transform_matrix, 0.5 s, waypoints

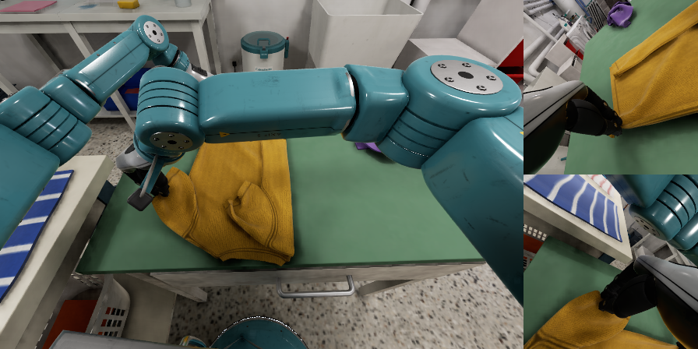R 393 226 891, 0 0 -100, 30 95 0, 0, tips 15 38 125, 21 51 126, 5 51 125. L 695 199 856, 0 0 -100, -40 92 0, 0, tips 13 -40 126, 22 -50 126, 3 -50 126. Base. Head 6 53. Camera 202 7 1218, 60 6 -80, 10 -100 0
right matrix: -0.955 0.297 0.004 0.393 0.297 0.955 0.003 0.226 -0.003 0.004 -1.000 0.891; gripper: 0.000; thumb: 0.015 0.038 0.125; index: 0.021 0.051 0.126; middle: 0.005 0.051 0.125
left matrix: -0.916 -0.401 -0.001 0.695 -0.401 0.916 0.001 0.199 0.001 0.001 -1.000 0.856; gripper: 0.000; thumb: 0.013 -0.040 0.126; index: 0.022 -0.050 0.126; middle: 0.003 -0.050 0.126
base: 0.000 0.000 0.000
head: 0.098 0.920

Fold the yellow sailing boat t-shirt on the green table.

right matrix: -0.962 0.272 -0.010 0.398 0.268 0.956 0.122 0.181 0.042 0.115 -0.992 0.923; thumb: 0.019 0.069 0.110; index: 0.019 0.030 0.115; middle: 0.005 0.042 0.120
left matrix: -0.916 -0.401 -0.004 0.696 -0.401 0.916 0.028 0.183 -0.007 0.027 -1.000 0.867; thumb: 0.019 -0.076 0.110; index: 0.018 -0.029 0.115; middle: 0.005 -0.040 0.120
head: 0.097 0.919
